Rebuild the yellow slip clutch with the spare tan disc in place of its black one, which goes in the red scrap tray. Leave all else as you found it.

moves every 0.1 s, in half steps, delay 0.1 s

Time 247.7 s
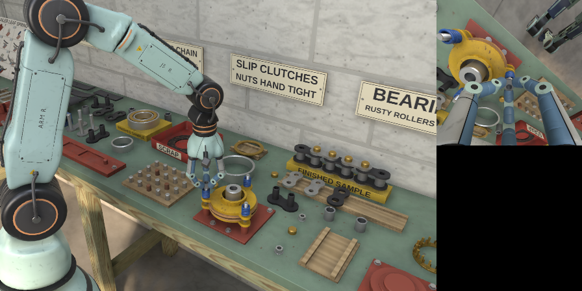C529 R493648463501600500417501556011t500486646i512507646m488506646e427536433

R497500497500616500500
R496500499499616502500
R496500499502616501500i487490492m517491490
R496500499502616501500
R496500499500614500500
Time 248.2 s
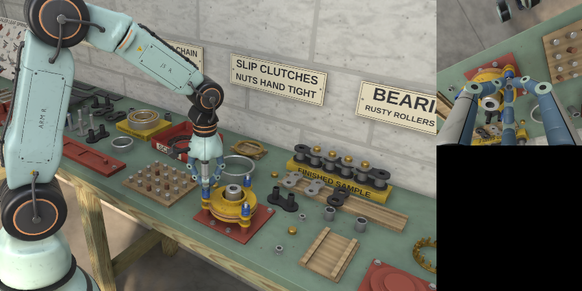C529 R493648463501600500521500598011t500487646i512507646m488507646e427536433

R496500499499616502500
R496498501502616501500
R497500501502616501500
R497500501502614501500
R497498501500616500500
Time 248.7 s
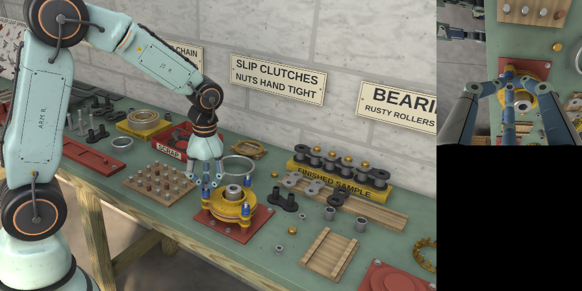C529 R493648463500600500593500538011t500487646i513507646m488507646e427536433

R497498501500616500500i485491491m516489490
R499500502502616501500
R499500502502614501500
R499498502500616500500
R501498503500614500500
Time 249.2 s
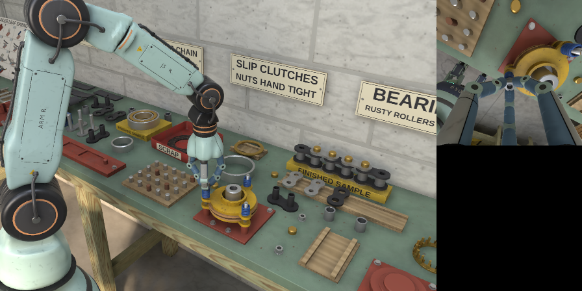C529 R493648463500600500576500436011t500487646i513507646m489507646e427536433

R501500503500616500500
R500500500501614498500
R500498500501614498500
R502498501502614501500
R503500499502614501500i484493491m514489491
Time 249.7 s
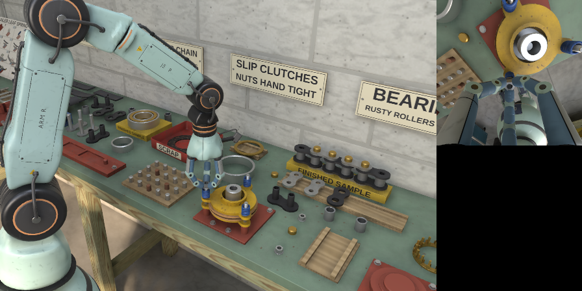C529 R493648463501600500479500402011t500486646i513506646m489507646e427536433

R501500498500608500500
R501498498500566500500
R501498498500524500500
hold
hold
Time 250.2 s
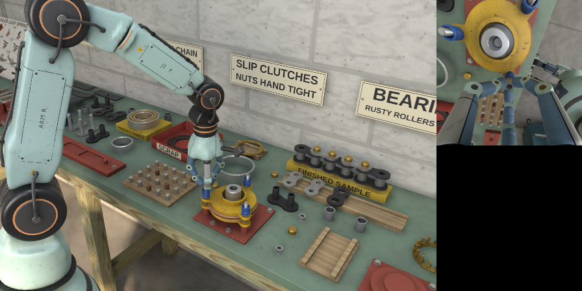C529 R493649463500600500419500442011t500486646i512507646m488506646e427536433

R500498500500496500500t500509496i489494494m512493493
R500498500500486500500t500503499i496498498m504497498
R501498498500448500500t500499500i501500500m499501500
R500500500498406499500t500497500i503501500m497502500
R500500500498388499500t500495500i505502500m497503500
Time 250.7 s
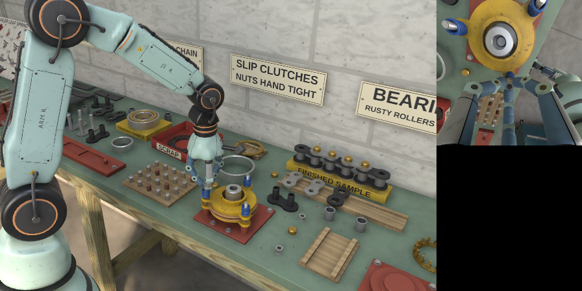C529 R493648463500600500431500428014t500485647i512508646m486506647e427536433

R500500500500382500500t500494500i506503500m495504500
R500500500500382500500m496504499
R498500499500382500500t500498500m498502500
R498500499500382500500i501500500m500501500
R500500500498382499500
